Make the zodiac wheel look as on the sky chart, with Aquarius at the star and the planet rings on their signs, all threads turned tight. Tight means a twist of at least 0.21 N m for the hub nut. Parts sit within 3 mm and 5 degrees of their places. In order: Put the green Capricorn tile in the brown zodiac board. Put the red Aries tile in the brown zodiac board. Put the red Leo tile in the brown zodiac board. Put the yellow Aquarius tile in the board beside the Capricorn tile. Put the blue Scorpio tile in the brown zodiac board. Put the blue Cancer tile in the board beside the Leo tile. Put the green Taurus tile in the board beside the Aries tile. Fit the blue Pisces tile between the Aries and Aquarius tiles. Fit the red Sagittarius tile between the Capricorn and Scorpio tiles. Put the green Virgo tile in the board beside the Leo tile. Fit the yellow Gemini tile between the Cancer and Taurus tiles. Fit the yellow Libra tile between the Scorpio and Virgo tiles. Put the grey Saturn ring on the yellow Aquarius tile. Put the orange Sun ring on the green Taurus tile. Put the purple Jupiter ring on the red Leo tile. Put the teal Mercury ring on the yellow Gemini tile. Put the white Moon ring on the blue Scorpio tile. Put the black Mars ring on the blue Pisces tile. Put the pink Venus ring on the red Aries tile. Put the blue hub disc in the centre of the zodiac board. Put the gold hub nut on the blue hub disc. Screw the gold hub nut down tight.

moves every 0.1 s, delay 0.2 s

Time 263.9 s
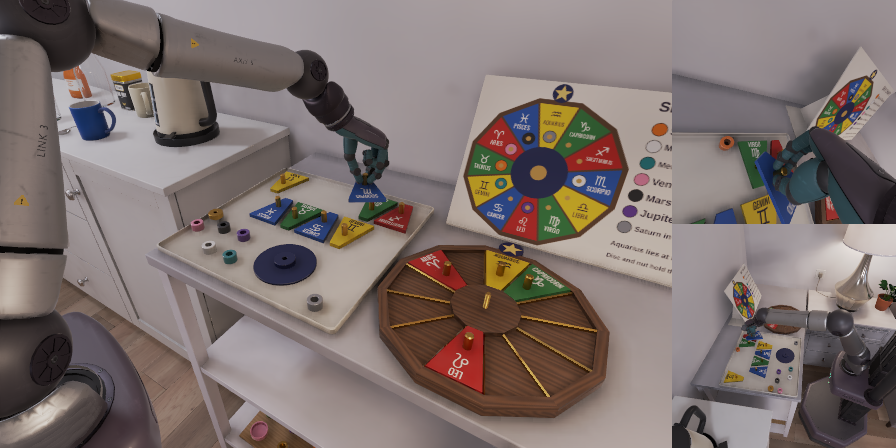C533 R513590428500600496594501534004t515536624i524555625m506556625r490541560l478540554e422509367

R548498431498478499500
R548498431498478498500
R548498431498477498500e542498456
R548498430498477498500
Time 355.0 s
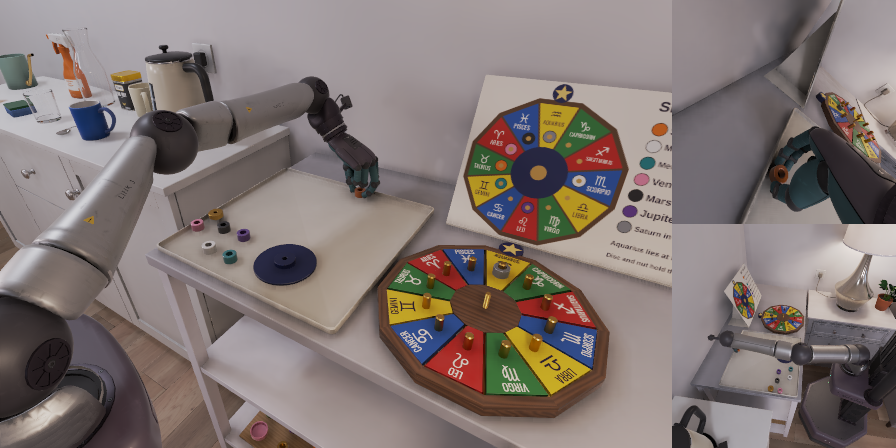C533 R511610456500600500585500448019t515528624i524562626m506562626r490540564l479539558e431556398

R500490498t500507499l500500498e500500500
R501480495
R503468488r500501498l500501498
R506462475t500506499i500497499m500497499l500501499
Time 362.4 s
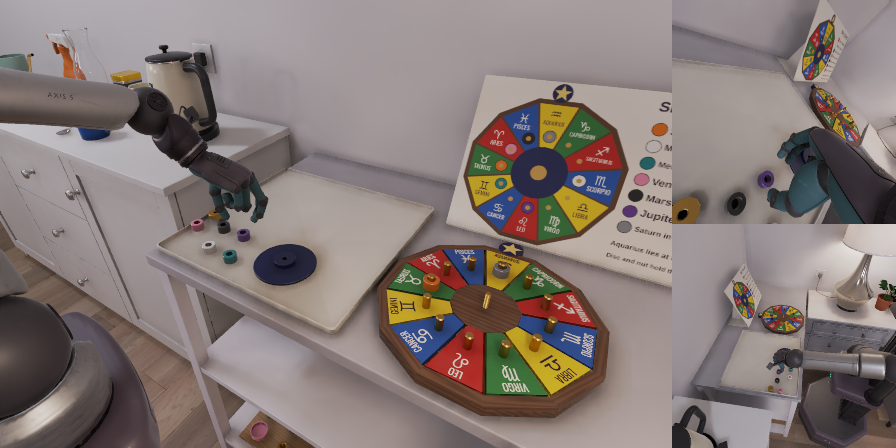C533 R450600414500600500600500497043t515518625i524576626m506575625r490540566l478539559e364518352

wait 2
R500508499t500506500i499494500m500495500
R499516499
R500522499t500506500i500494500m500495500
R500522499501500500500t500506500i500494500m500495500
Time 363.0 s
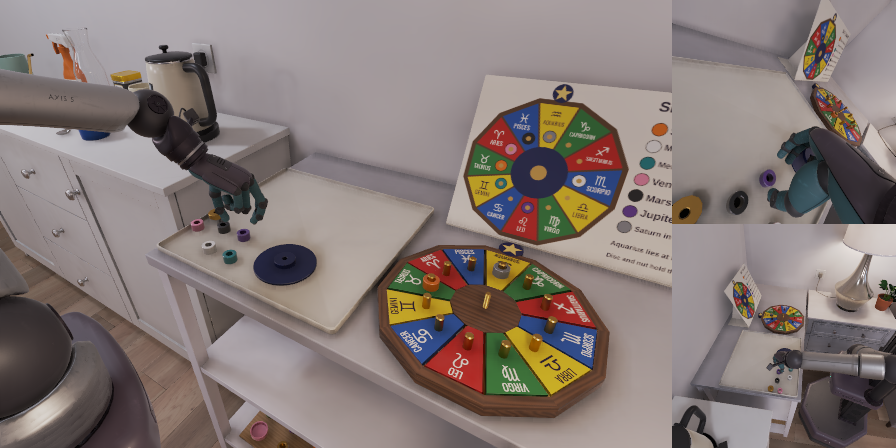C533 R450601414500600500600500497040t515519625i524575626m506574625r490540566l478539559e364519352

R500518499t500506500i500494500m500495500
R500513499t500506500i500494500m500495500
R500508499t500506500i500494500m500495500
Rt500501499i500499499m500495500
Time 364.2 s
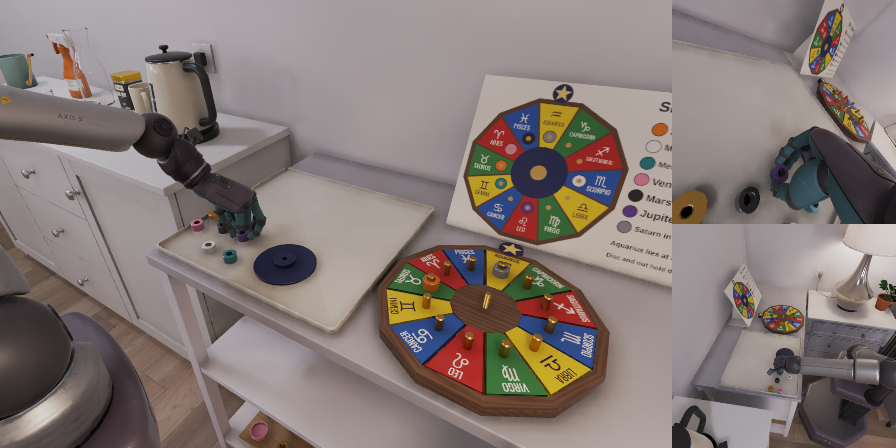C533 R450610414500600500600500498020t515529625i524564626m506565625r490540562l479539556e363522356

R504480497
R509468493
R521462483r500501499
R536462471
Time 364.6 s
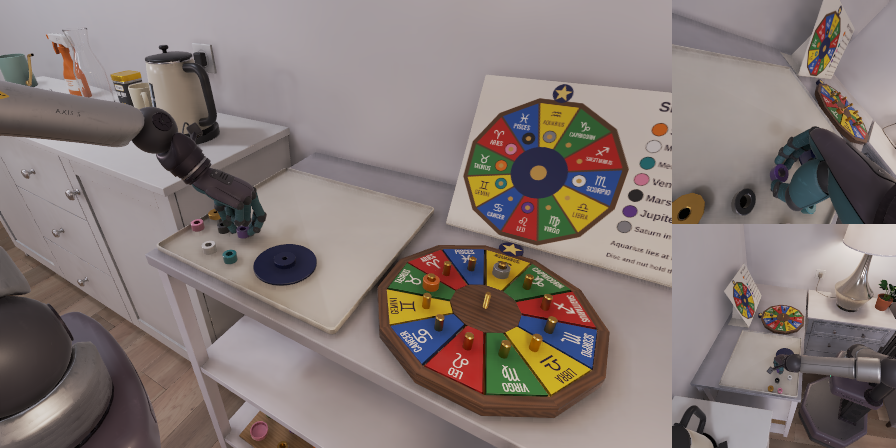C533 R450606414500600500600500497020t515529624i524563626m506565625r490540560l479540554e363521355

R549469460
R558479453
R562488450
R564494448
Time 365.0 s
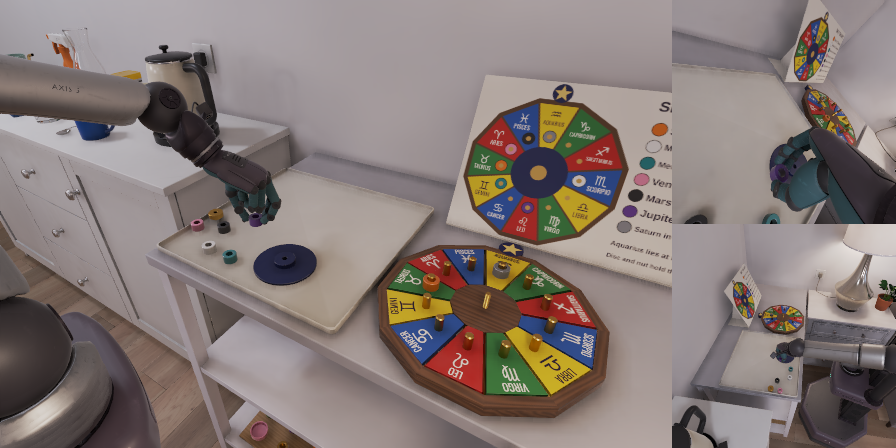C533 R464594403500600501600500498020t515529624i524563626m506565625r490541559l479540554e371511349

R564498447
R564499447
R564500447
R565500447
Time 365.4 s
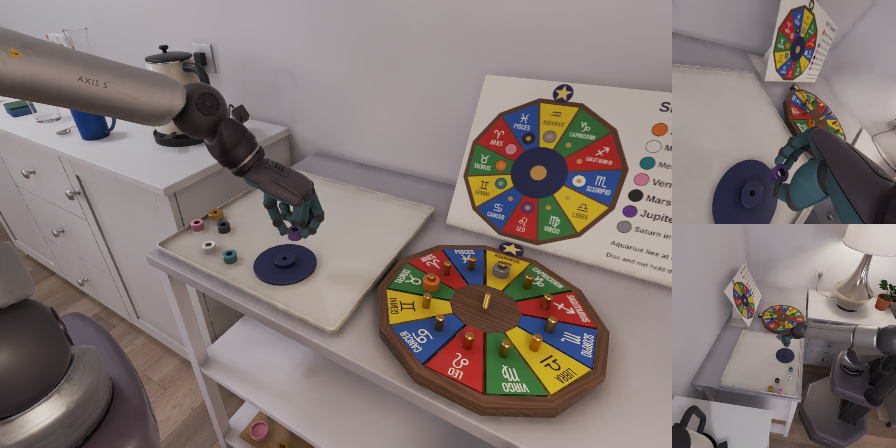C533 R484593386499600500600501498020t515529624i524563626m506565625r490541559l479540554e386503348

R565500448
R565499448
R563499448e553494498
R562498449e550500506
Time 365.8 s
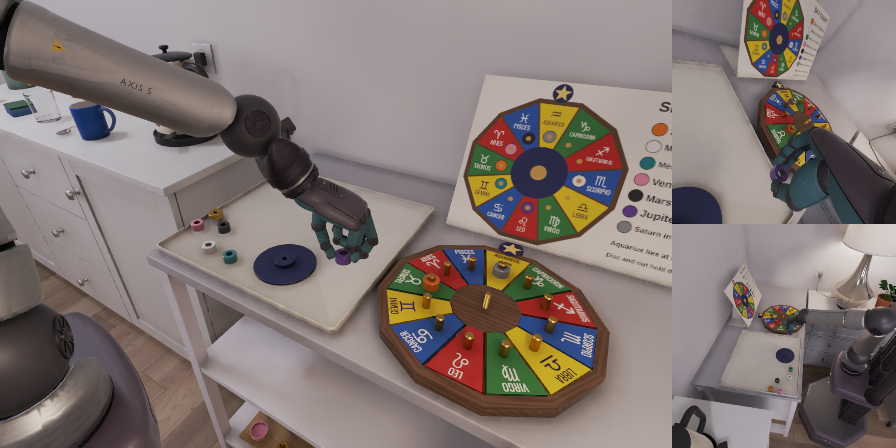C533 R502593372499600500600501498020t515529624i524563626m506565625r490541559l479540554e399499346

R560499451499500499500e550503507
R560500451e553503502
R558502452e554504496
R552505456t502506499i499496499m500497499
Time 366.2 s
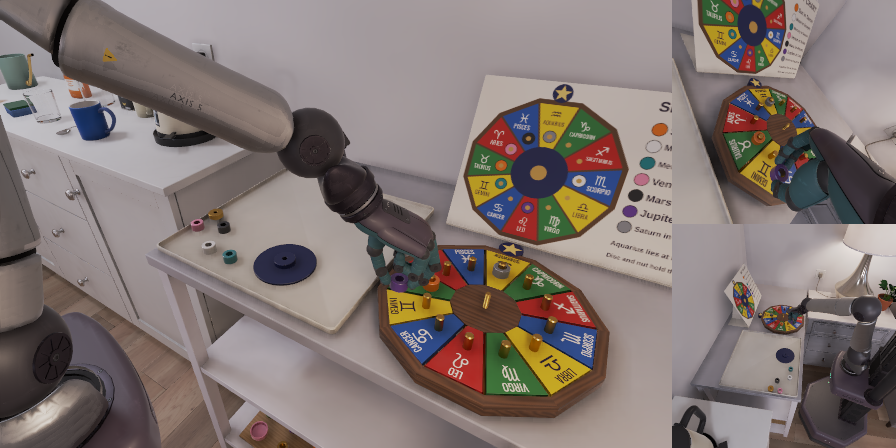C533 R522593356499600500600501498020t515529624i524563626m506565625r490541559l479540554e416498346

R543508463
R529510474
R517511484
R508508492
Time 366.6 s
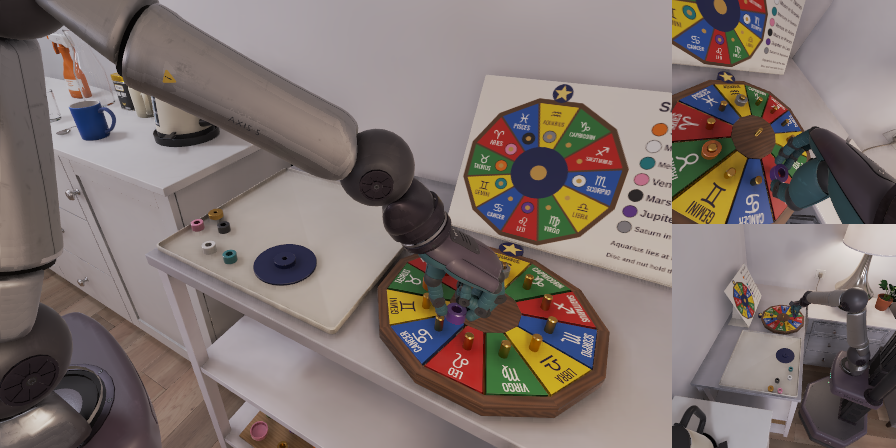C533 R538595343499600499600501498020t516529624i524563626m506565625r490541559l479540554e433499345

hold
hold
hold
hold
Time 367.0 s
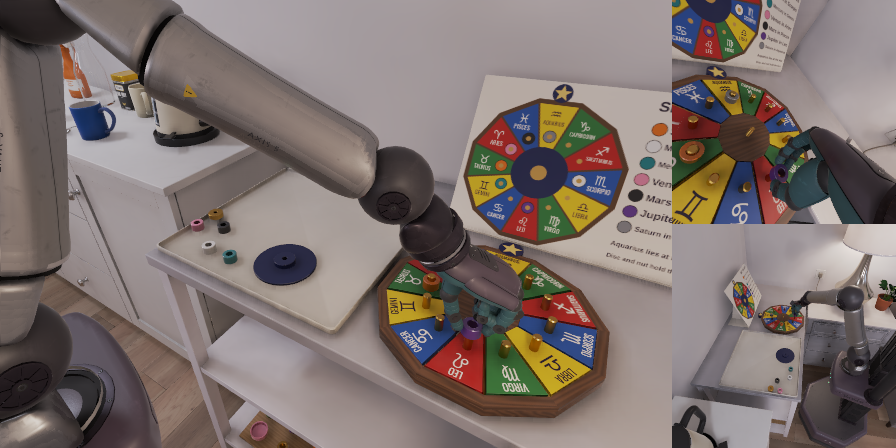C533 R541598340500600499600500498020t516529624i524563626m506565625r490541559l479540554e438500344

Rt499506499
hold
R499500500
hold
R499499500
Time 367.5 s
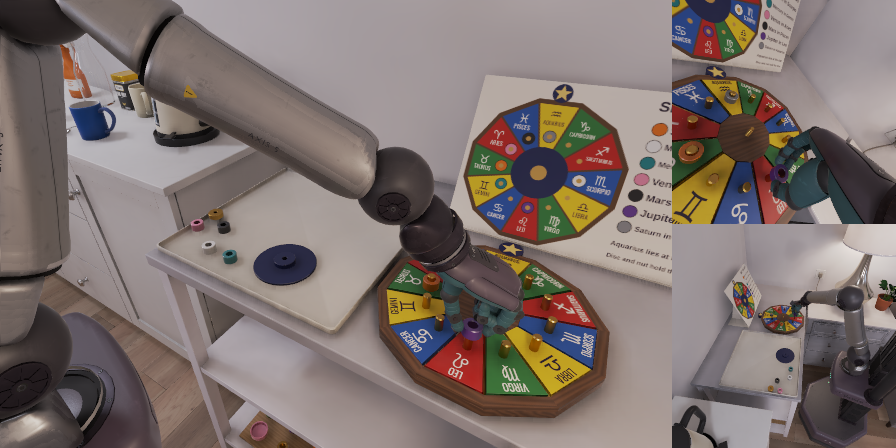C533 R541598340500600499600500498020t515529625i524563626m506565625r490541559l479540554e438500344

hold
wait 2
R499500499501500500500
R500502499502500500500
R500504499
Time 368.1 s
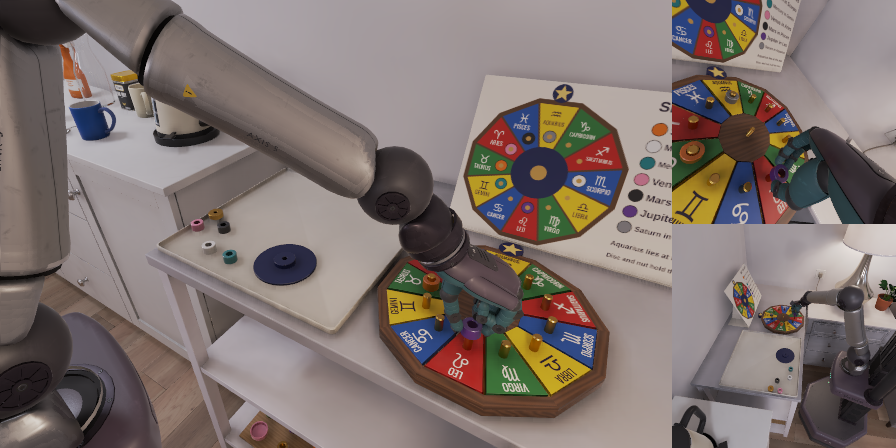C533 R541598341500600499600500498020t515529625i524563626m506565625r490541559l479540554e438500344

R500505499t501507498
R499506499
R499507499
R499507500
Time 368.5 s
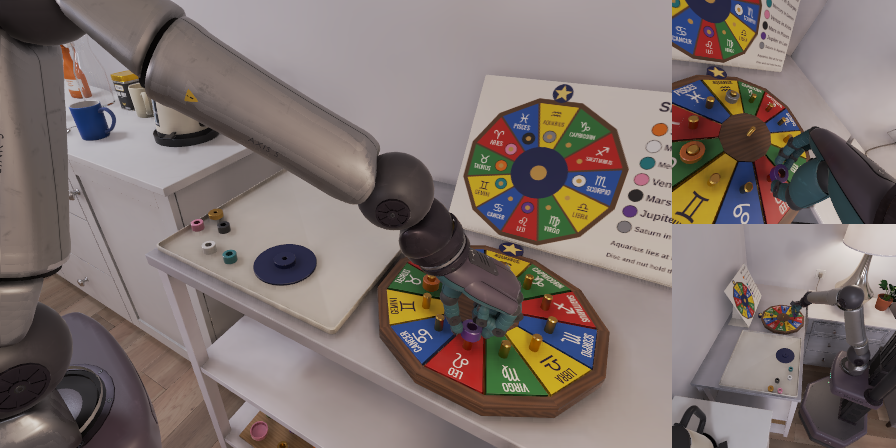C533 R541599340500600501600500498020t515529625i524563626m506565625r490541559l479540554e439500343

R499508500
R499508499
R499508499
R500507499
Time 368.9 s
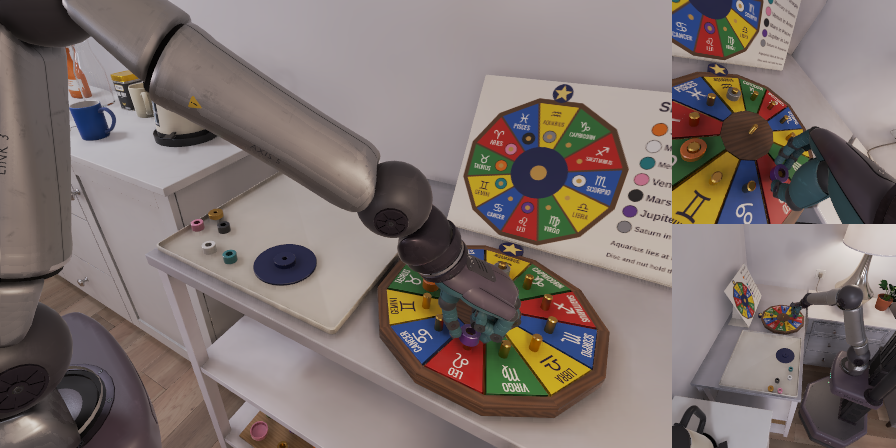C533 R541602341500600501600500498020t515529624i524563626m506565625r490541559l479540554e440501343

R500507500
R500506499
hold
hold
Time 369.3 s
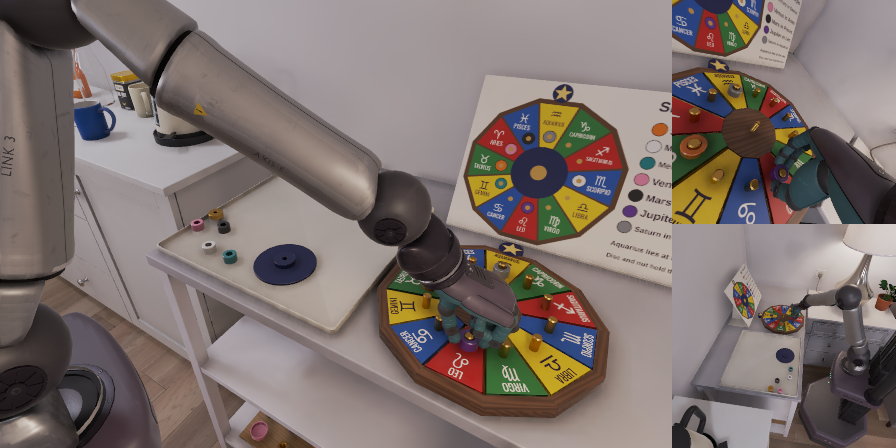C533 R541604341500600501600500498020t515529624i524563626m506565625r490541559l479540554e442501343

hold
hold
R500501499t501504499i499498499m500499499
Rt500501500i500499500m500499500
R500499499t500498500i500502500m500502500
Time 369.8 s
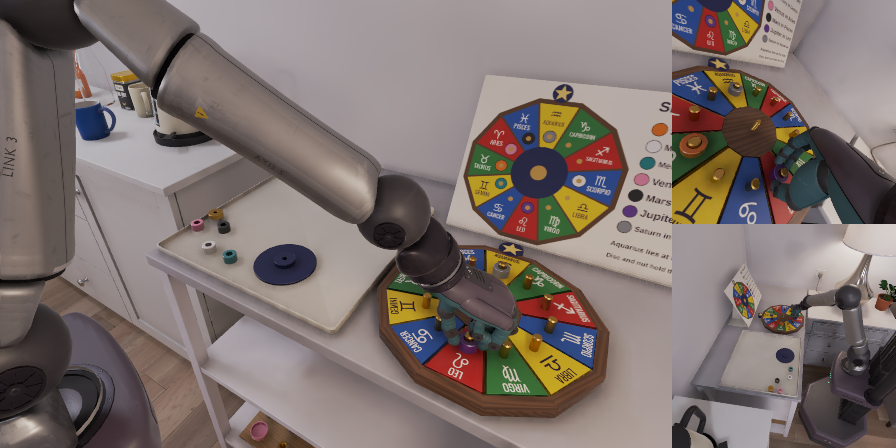C533 R541605340500600501600500498020t515529624i524563626m507564625r490541559l479540554e442501343

R499496499t500497500i500504500m500505500
R499491499t500493500i500510500m500509500r500500501l500500501
R499485500t500490500i500511500m500514501r500499503l500499502
R497481501t500493500m500513501r500498503l501498503
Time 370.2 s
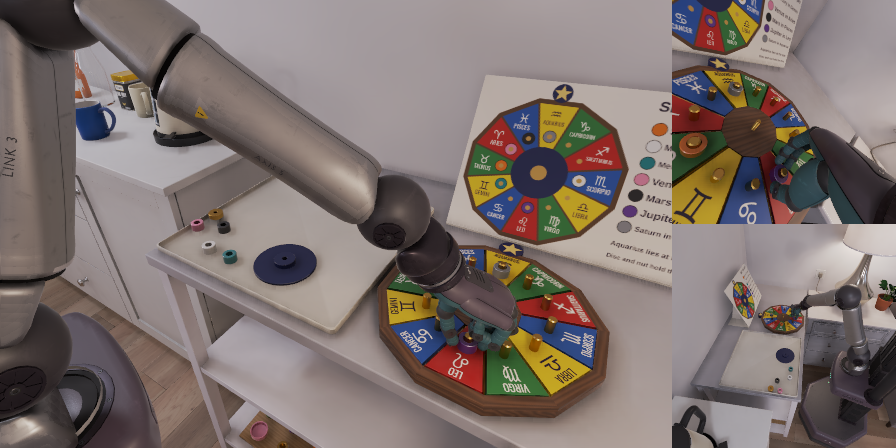C533 R541604340500600501600500498023t515527625i524565626m507565624r490541559l479540554e442501343

R491479504i500503500m499510500r500498503l501498503
R478479512m499500500r500500502
R464481521m500496500r500500502l500500502
R450485529m500495500e450489496
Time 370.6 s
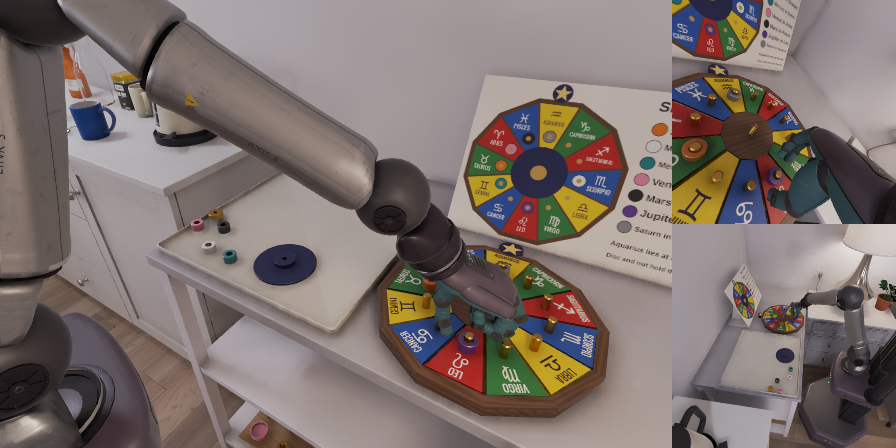C533 R540599341500600501600500498045t515518625i524575626m506581625r491539563l479538557e436499343

R441490534r500500502e446488486
R438494535l500501501e449489477
R439498534m500499500r500501501e456490470
R441499533e465491465
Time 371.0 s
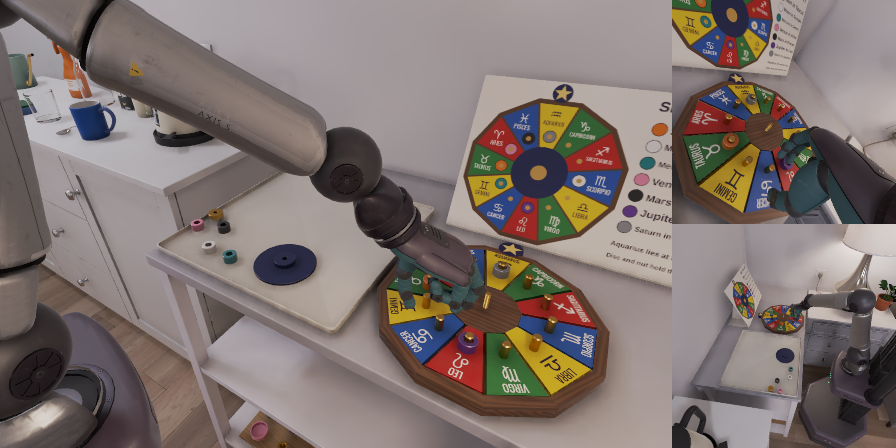C533 R527594349500600501600500498043t515518625i524575626m506576625r491539565l479538559e424497342

R442500533e475492458
R443500533499500501500e491492446
R444501532e516493433
R446500531e530496435
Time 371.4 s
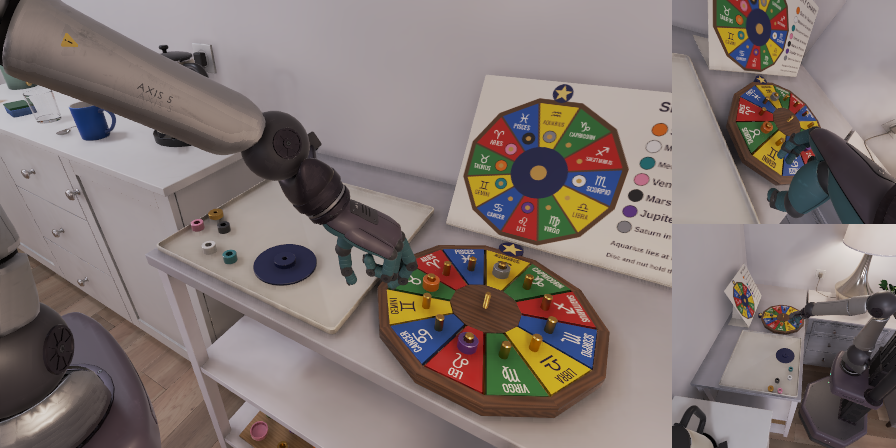C533 R508593360500600501600500498042t515518625i524575626m506575625r491540566l479539559e411493332

R445499532500500499500
R441498535
R435498538
R432499539
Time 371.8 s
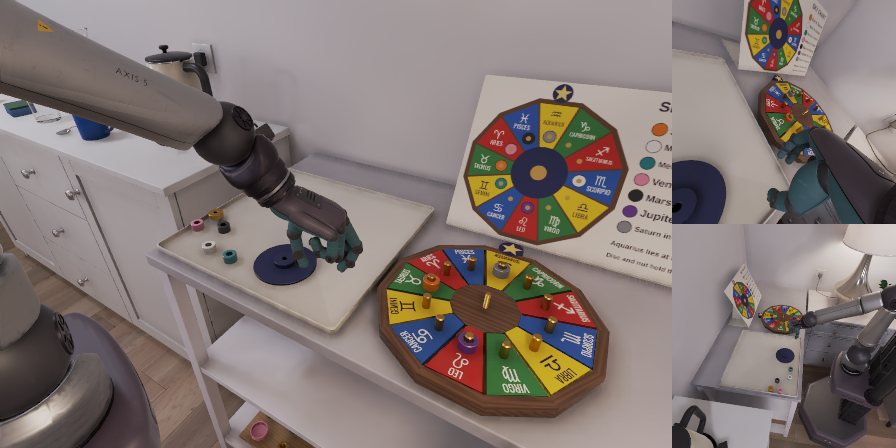C533 R490594371499600500600501498042t515518625i524575626m506575625r491540566l479539559e416492312

R430500539
R430503540
R434507537
R443512532e461504535
